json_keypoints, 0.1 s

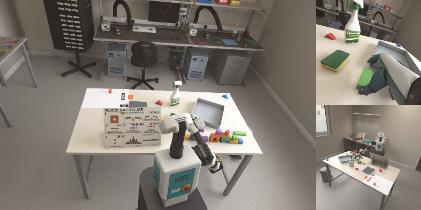R 553 -403 49, 38 17 -91, 77 -61 21, 86, tips 14 -3 124, 23 97 126, 6 97 126, -10 40 66, -21 39 59. Base. Camera -508 379 1256, 70 -32 -63, -33 -94 10
{"arm": {"points": [507.6, -423.1, 158.4, 512.8, -370.7, 38.4, 593.6, -435.1, 60.1], "thumb": [14.3, -3.4, 124.5], "index": [23.2, 97.2, 125.6], "middle": [5.9, 97.2, 125.7], "ring": [-9.6, 40.3, 65.7], "little": [-21.5, 39.3, 59.1]}, "base": [0.0, 0.0, 0.000]}

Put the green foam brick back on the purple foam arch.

{"arm": {"points": [509.9, -416.2, 170.8, 509.0, -376.4, 45.8, 597.3, -428.2, 73.7], "thumb": [14.8, -4.2, 124.5], "index": [23.0, 96.8, 125.6], "middle": [5.8, 97.9, 125.8], "ring": [-9.7, 40.2, 65.4], "little": [-21.1, 39.2, 59.2]}}
